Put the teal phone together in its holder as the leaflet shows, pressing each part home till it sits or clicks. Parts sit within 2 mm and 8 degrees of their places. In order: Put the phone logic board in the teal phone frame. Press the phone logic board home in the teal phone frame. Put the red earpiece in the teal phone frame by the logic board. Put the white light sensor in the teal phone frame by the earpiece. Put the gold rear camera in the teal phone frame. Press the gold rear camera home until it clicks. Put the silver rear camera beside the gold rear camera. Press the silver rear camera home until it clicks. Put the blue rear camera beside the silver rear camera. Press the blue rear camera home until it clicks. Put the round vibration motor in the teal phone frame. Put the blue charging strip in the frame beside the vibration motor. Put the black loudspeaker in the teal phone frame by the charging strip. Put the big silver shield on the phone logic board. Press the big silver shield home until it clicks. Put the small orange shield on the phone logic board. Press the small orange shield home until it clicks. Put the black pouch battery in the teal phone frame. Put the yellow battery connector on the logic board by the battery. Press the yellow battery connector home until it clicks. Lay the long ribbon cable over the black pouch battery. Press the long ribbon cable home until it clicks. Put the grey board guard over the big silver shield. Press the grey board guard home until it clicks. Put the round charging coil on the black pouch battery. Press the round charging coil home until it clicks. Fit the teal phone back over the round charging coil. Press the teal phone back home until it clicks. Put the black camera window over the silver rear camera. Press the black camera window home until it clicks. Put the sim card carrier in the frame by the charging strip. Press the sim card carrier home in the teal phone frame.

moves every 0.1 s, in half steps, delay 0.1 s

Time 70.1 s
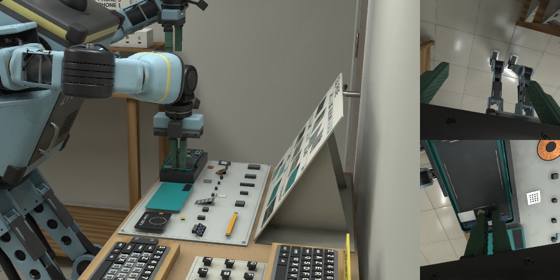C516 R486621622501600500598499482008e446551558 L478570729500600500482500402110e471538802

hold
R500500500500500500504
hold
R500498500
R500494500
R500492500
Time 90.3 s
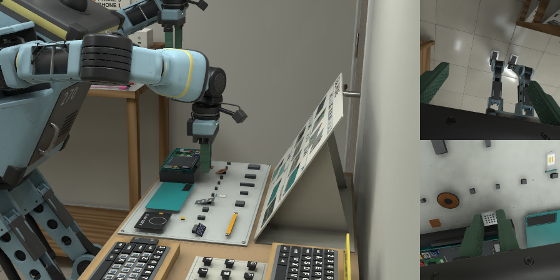C516 R502620623501600501485501401019e453546567 L478570729500600501482501402110e471538802

R447494597500504500500
R447498597500504502500e535484554
R454502583
R465504564500502500500
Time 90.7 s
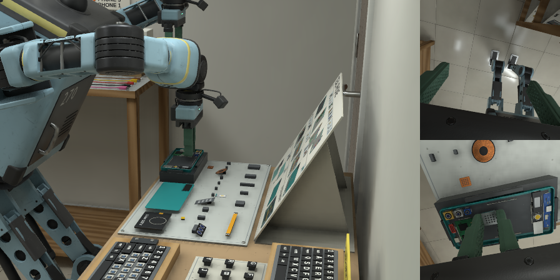C516 R491618643501600500482500402019e460542577 L478570729500600501482501402110e471538802

R478504541
R487504523
R495504510
hold
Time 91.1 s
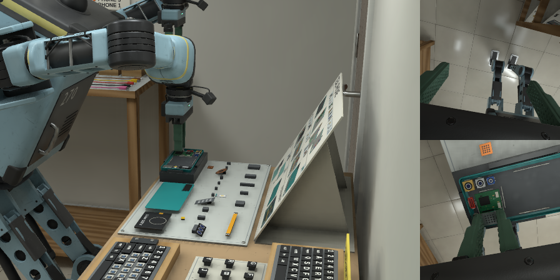C516 R485619654501600500481500402019e464542584 L478570729500600500482500402110e471538802

hold
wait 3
R500500498
hold
hold
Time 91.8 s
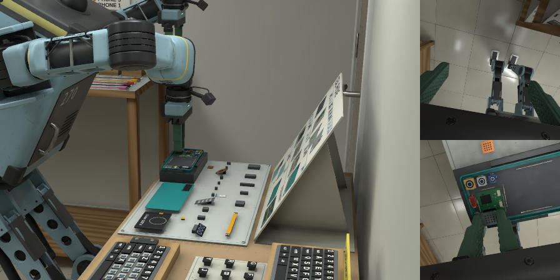C516 R485619654501600500481500402019e464542584 L478570729500600500482500402110e471538802

hold
R500504500
R502506498
R502506498
R500506500
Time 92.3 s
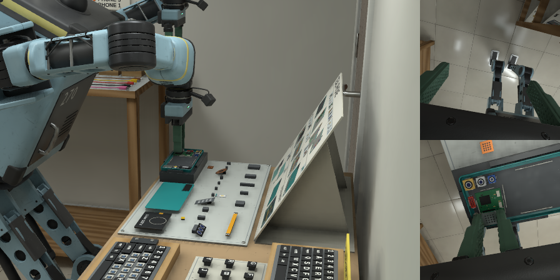C516 R485620654501600500481500402019e464542584 L478570729500600500482500402110e471538802

hold
hold
hold
R500500500500500500510
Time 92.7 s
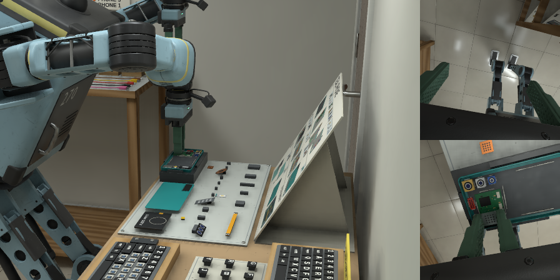C516 R485620654501600500481500402019e464543584 L478570729500600500482500402110e471538802

R500500500500500500505
hold
hold
hold
hold
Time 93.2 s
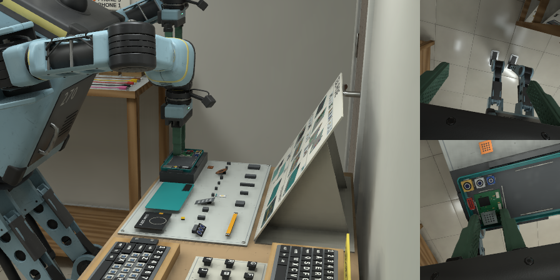C516 R485620653501600500481500402029e464543584 L478570729500600500482500402110e471538802

hold
hold
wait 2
R500496500
R500494500
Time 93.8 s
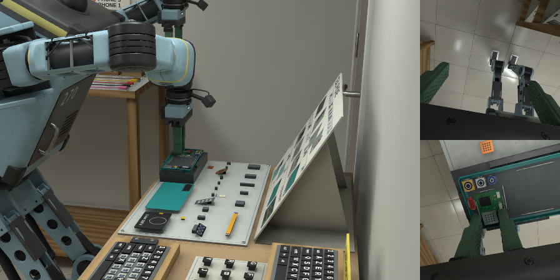C516 R485620654501600500481500402024e464543584 L478570729500600500482500402110e471538802

R502496498
R502500498
hold
R500500500500500500476
R500500500
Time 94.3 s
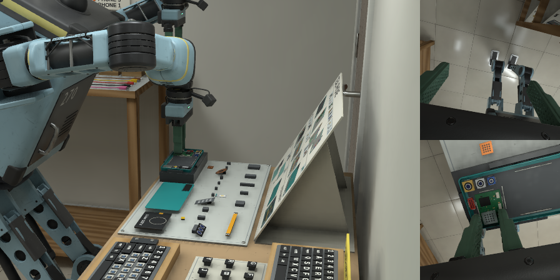C516 R485620653501600500481500402024e464542583 L478570729500600500482500402110e471538802

hold
hold
R500502500
R500508500
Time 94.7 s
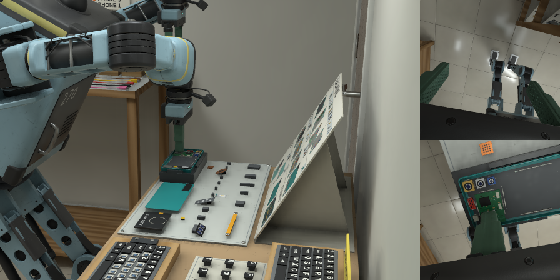C516 R485620653501600500481500402000e464542583 L478570729500600500482500402110e471538802

R500512500
R500512500
R500514500
hold
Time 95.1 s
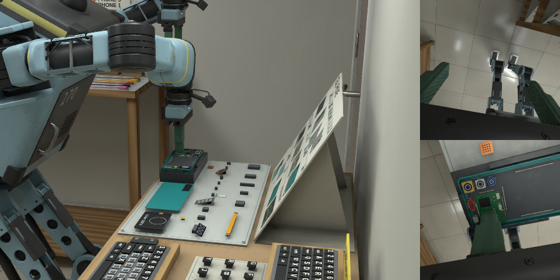C516 R485621653501600500481500402000e464543583 L478570729500600500482500402110e471538802

hold
R500502500
R504490498
R522484491
R543484484500500500524
R563492475e498500496
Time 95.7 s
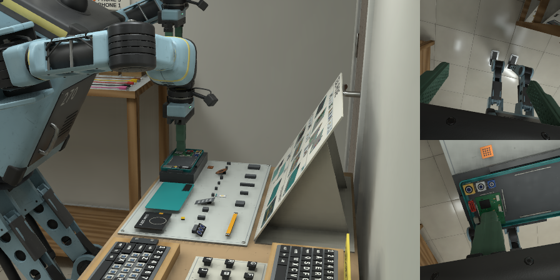C516 R487619652501600500481500402000e464543583 L478570729500600500482500402110e471538802

R576500470e504504502
R569508472
R549516479
R526518491
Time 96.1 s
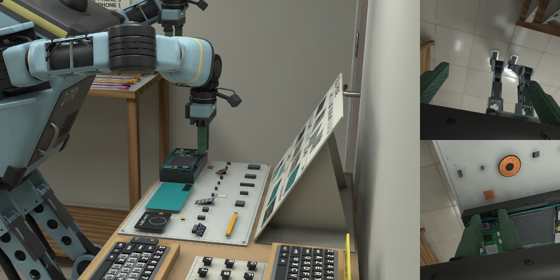C516 R502619647500600500481500402024e464544583 L478570729500600500482500402110e471538802

R508516498
R502510500
hold
hold
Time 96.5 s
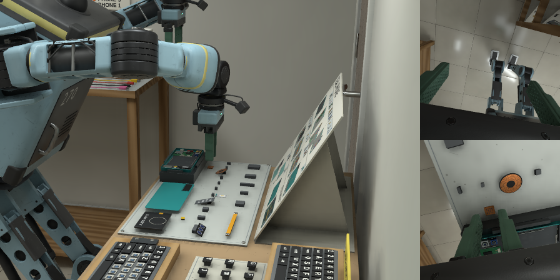C516 R506622645500600500481500402024e465547584 L478570729500600500482500402110e471538802

R498510500
R500520500
R500522500
R500520502
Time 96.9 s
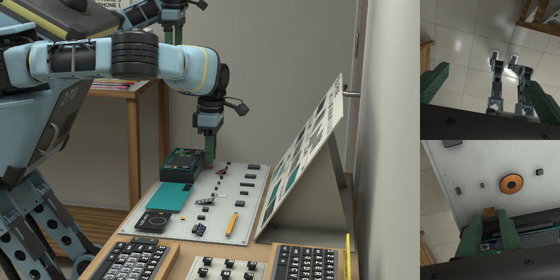C516 R506623645501600500481500402024e465548584 L478570729500600500482500402110e471538802

R500518502
R500514500
hold
R500504500
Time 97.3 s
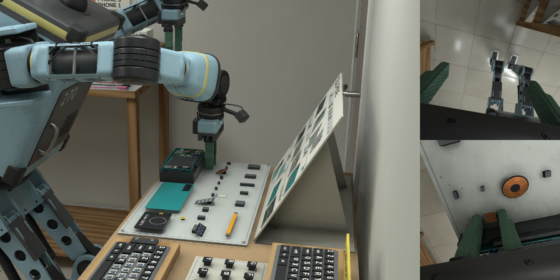C516 R506628646501600500481500402024e466550585 L478570729500600500482500402110e471538802

hold
R500502500500500500487
hold
hold
hold
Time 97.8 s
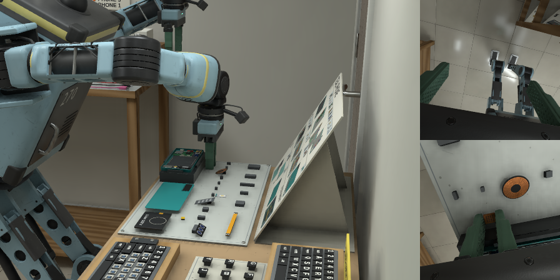C516 R506628646501600500481500402015e466550585 L478570729500600500482500402110e471538802

hold
R500502498500500500495
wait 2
R500492500
R500480500
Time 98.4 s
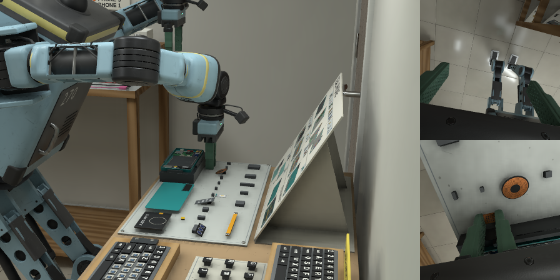C516 R506628646501600500481500402015e466550584 L478570729500600500482500402110e471538802

R502462500
R496450502
R471460516
R445478527
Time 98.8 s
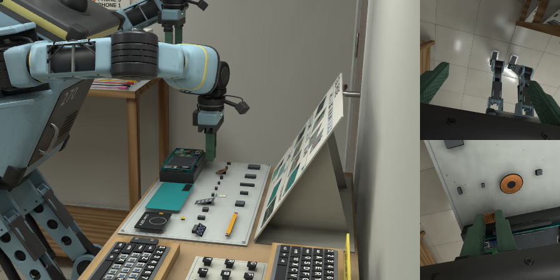C516 R505621646501600500481500402015e465546584 L478570729500600500482500402110e471538802

R440492529500502500500e498482502
R449500525e498486504
R467504516e500496502
R480506509e502502504
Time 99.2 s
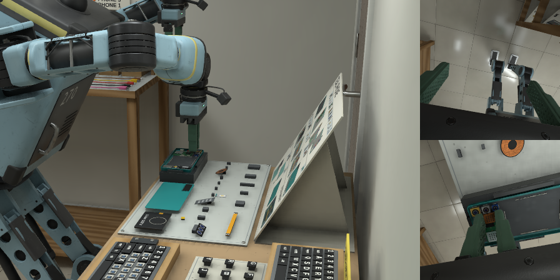C516 R495618651501600500480500402015e464542584 L478570729500600500482500402110e471538802

R492504504e502502504
R498502502e500496502
Re500496502
hold
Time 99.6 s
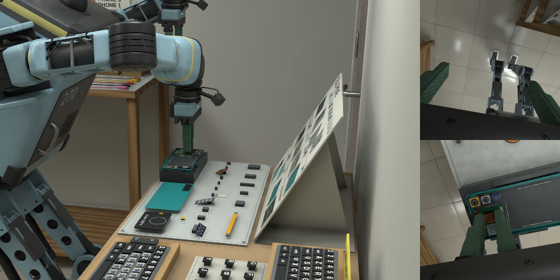C516 R491619653501600500480500402015e464542584 L478570729500600500482500402110e471538802

hold
R500504500
R500506500
R500508500
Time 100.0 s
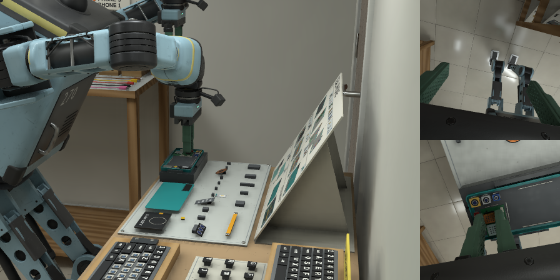C516 R491620653501600500480500402015e464542584 L478570729500600500482500402110e471538802

R500506500
R500504500
hold
hold
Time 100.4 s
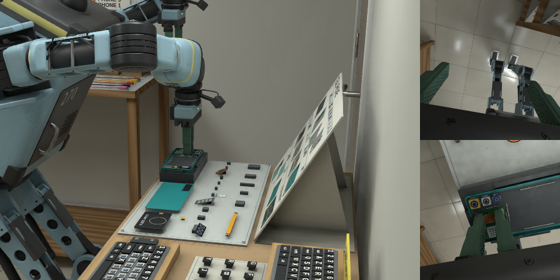C516 R491621653501600500480500402015e465543584 L478570729500600500482500402110e471538802

R500500500500500500510
R500500500500500500505
hold
hold
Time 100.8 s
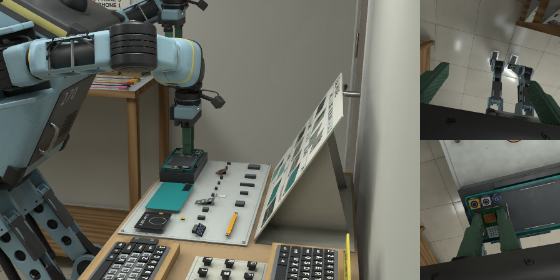C516 R491621653501600500480500402020e465543584 L478570729500600500482500402110e471538802

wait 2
R500496500
R500492500
hold
R502500498
R502502498500498500480
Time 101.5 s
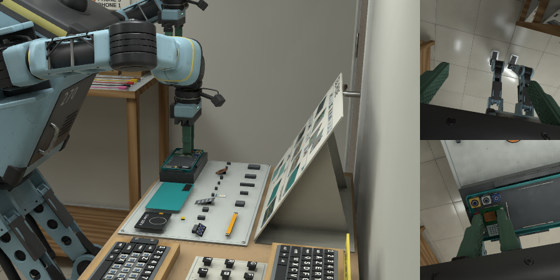C516 R491620653501600500480500402020e464542584 L478570729500600500482500402110e471538802

hold
hold
hold
hold
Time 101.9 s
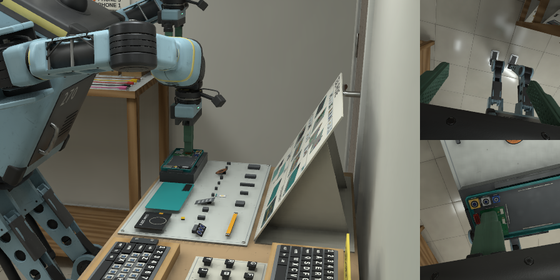C516 R491620652501600500481500402000e464543584 L478570729500600500482500402110e471538802

R500506500
R500512500
R500512500
R500514500
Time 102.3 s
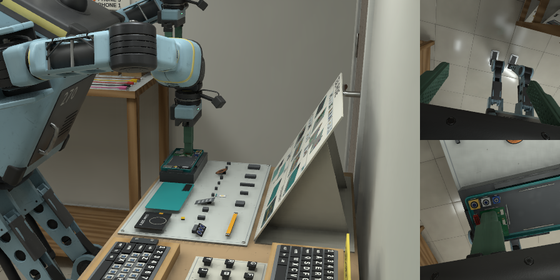C516 R491621652501600500481500402000e465543584 L478570729500600500482500402110e471538802

hold
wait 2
R500508500
R500504500
R502502500
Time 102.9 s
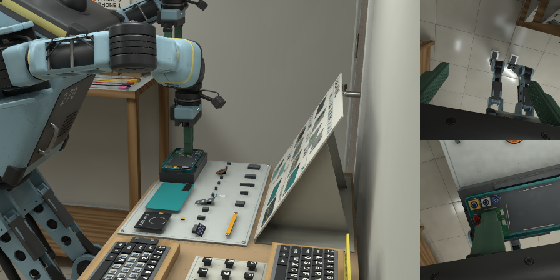C516 R491621652501600500481500402000e465543584 L478570729500600500482500402110e471538802

R504502500
R504502500500498500500
hold
R502494494
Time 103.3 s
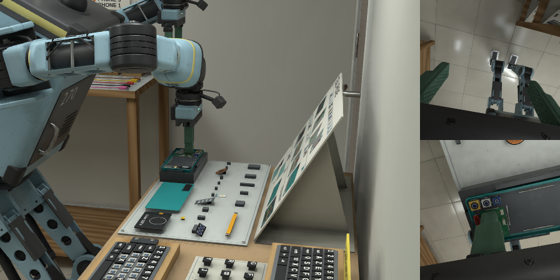C516 R492621652501600500482500402000e465543584 L478570729500600500482500402110e471538802

R499486484
R494486462
R488490437500500500540
R483496409500502500540
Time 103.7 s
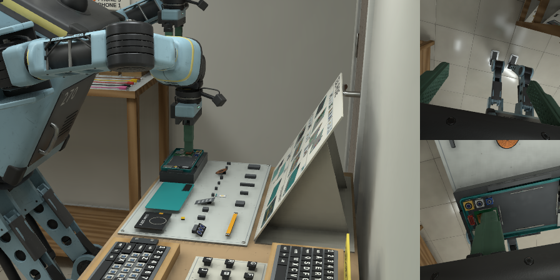C516 R491619648501600500482500402000e462542580 L478570729500600500482500402110e471538802

R478498391500502500540
R478498385500500500540e423504416
R478500383500500500540e415506421
R476500383500500500538e410510427
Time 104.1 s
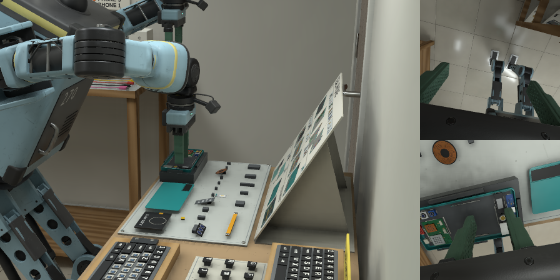C516 R487618626501600500481501402048e448543562 L478570729500600500482500402110e471538802

R476500383e408510437
R478500383
R478500383
R478500383
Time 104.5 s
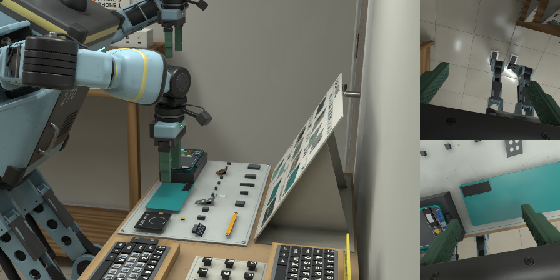C516 R482618600502600501482501402086e428546547 L478570729500600500482500402110e471538802

R478502383
R478502387
R478502393498502502500
R483504411e454512495
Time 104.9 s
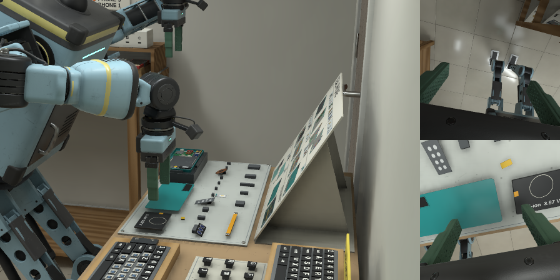C516 R477618574502600501482501402086e409552540 L478570729500600500482500402110e471538802

R488506433e468506498
R492506456
R495508476
hold
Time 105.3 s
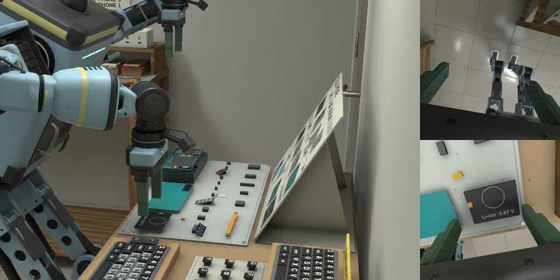C516 R474619558501600501481501402086e400554538 L478570729500600500482500402110e471538802

R500502498
hold
hold
R500510500
R500518502
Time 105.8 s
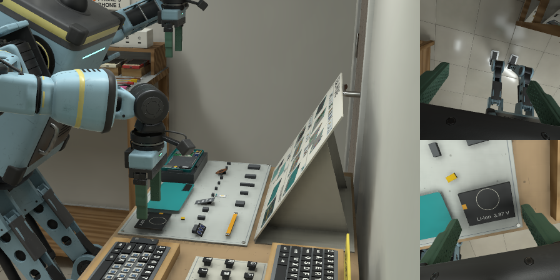C516 R474620557501600500481500402086e400555538 L478570729500600500482500402110e471538802

R500522502
R500522500500498500500
R500518500
R500512500
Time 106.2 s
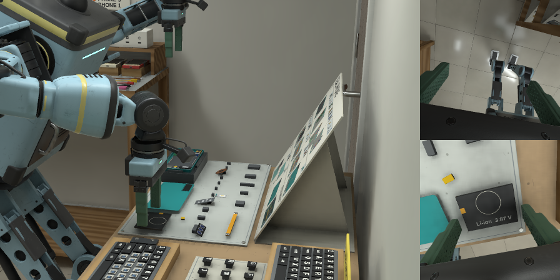C516 R474624557501600500481500402086e401555538 L478570729500600500482500402110e471538802

R500508500
hold
hold
R500500500500500500487
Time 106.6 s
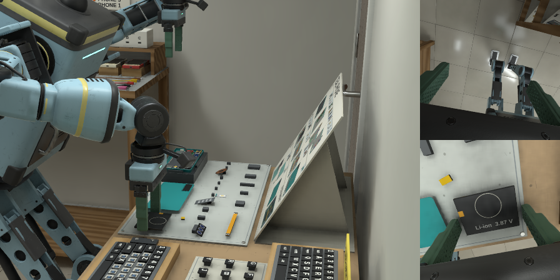C516 R474626557501600500482500402086e401556538 L478570729500600500482500402110e471538802

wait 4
R500500500500500500495
hold
hold
R502490502
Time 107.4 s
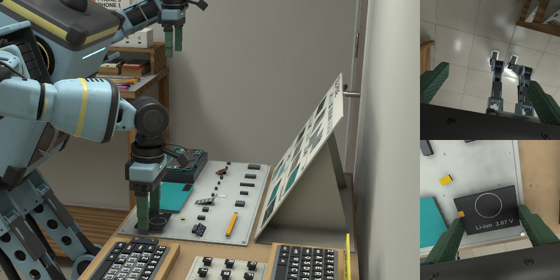C516 R474626557501600500482500402077e401556538 L478570729500600500482500402110e471538802

R502478508
R506470528
R507468550
R512472577e536480508
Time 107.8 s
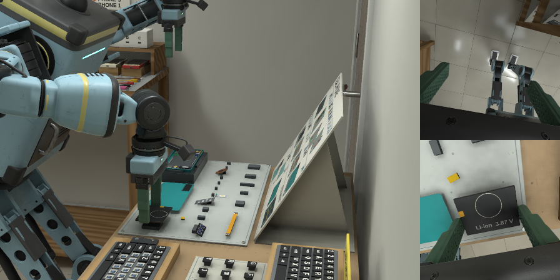C516 R474623559501600500482500402077e402555538 L478570729500600500482500402110e471538802

R516478601e553472511
R518488613e567472516
R518496617e582474526
R519500619e588476533
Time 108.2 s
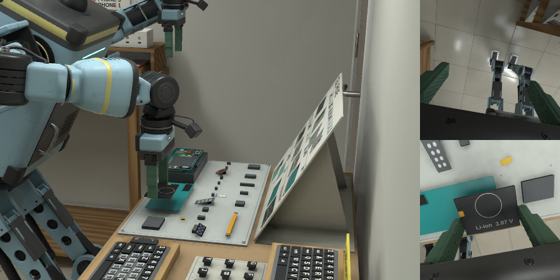C516 R478617581501600500482500402077e413550541 L478570729500600501482501402110e471538802

R519500619e588476539
R517500619e591478549
R518500615502502498500
R518500613
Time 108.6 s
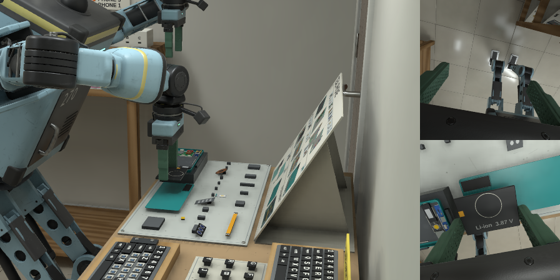C516 R481618607500600500482500402077e433544550 L478570729500600501482501402110e471538802

R516500607
R513502589e566490562
R510504570
R507504546
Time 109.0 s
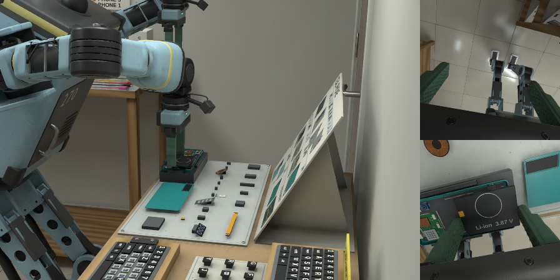C516 R485618630501600500481500402077e450542565 L478570729500600501482501402110e471538802

R503504524
R503502510
hold
hold
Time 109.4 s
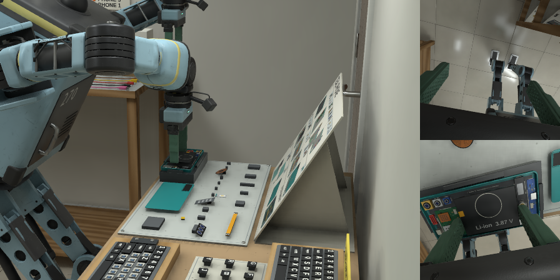C516 R485618637501600500481501402077e455542570 L478570729500600501482501402110e471538802

hold
R500504500
R500510500498498500500
R500510500
R500508500500500500500
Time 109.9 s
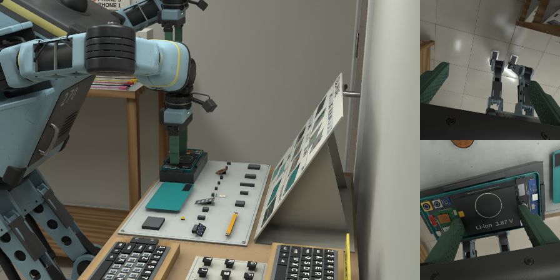C516 R486619637501600500481501402077e455543570 L478570729500600500482500402110e471538802

R500506500
hold
hold
hold
